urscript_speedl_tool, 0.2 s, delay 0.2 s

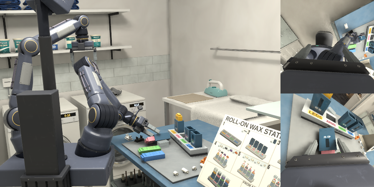R 58 556 1627, 84 54 -11, 28 -59 -76, 68. L -311 164 1690, 0 100 0, 100 0 -6, 110. Base. Camera 622, -1 20 98, 100 4 0

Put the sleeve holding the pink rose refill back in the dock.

speedl(in_tool([-0.005, -0.001, 0.007, 0.00, 0.00, 0.00]), a=5) # right
rq_move(97) # right
speedl(in_tool([0.000, 0.000, 0.000, 0.00, 0.00, 0.00]), a=5) # left
rq_move(0) # left
set_base([0.000, 0.000, 0.00])
